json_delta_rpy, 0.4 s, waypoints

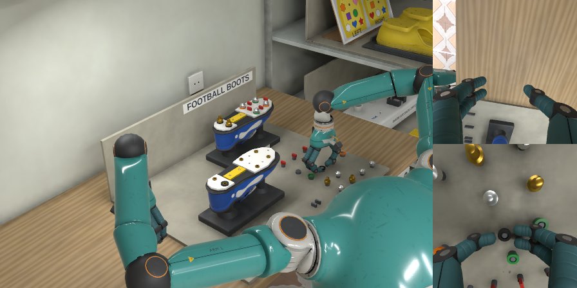R 519 -224 21, 0 0 -100, -2 100 0, 26, tips 0 -22 130, 12 21 131, -12 21 131. L 349 458 177, 0 -1 -100, 91 41 0, 62, tips 0 40 145, 12 -39 146, -12 -39 147. Base. Camera -741 850 1076, 76 -42 -50, -51 -86 -5

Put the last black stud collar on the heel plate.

{"right": {"position": {"x": 0.4, "y": 0.3, "z": -1.1}, "rotation": {"roll": 0.1, "pitch": -0.1, "yaw": 0.0}, "grip": 0.14, "thumb": {"thumb_x": 0.0, "thumb_y": 6.0, "thumb_z": 0.0}, "index": {"index_x": 0.0, "index_y": -5.0, "index_z": 0.0}, "middle": {"middle_x": 0.0, "middle_y": -6.0, "middle_z": 0.0}}, "left": {"grip": 0.50, "thumb": {"thumb_x": 0.0, "thumb_y": 0.3, "thumb_z": 0.0}, "index": {"index_x": 0.0, "index_y": -0.4, "index_z": 0.0}, "middle": {"middle_x": 0.0, "middle_y": -0.4, "middle_z": 0.0}}, "base": {"forward": 0.2, "left": -0.2, "turn_left": 0.0}}
